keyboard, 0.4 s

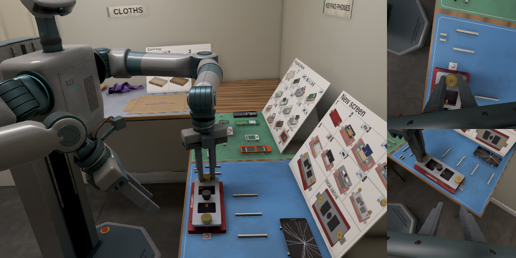R -135 444 570, 49 85 22, 41 0 -91, 42. L 6 532 797, 0 100 0, 96 0 27, 26. Camera 576, -3 42 91, 100 7 0

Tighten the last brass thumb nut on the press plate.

L> q46 z14
